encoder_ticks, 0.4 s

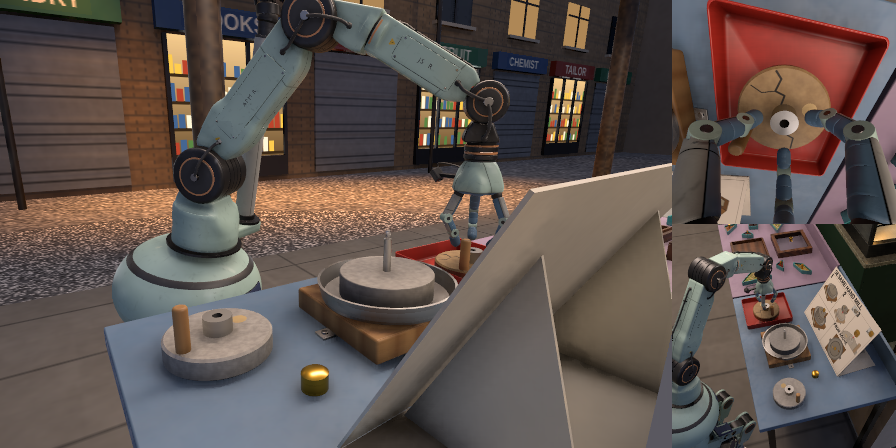R joints -12 23 87 -2 59 -27, 507 106 898, 0 1 -100, 77 64 0, 55, tips 0 -36 147, 30 18 146, -31 18 147. Torso joints 158. Base. Camera 593 -703 1118, -41 88 -24, 90 43 1
1915,2305,3043,2022,2718,1742,55,0,-36,147,30,18,146,-31,18,147,158,0,0,2048

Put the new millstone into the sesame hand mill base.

1956,2209,3054,2033,2802,1694,62,0,-39,147,33,19,146,-34,20,146,158,0,0,2048
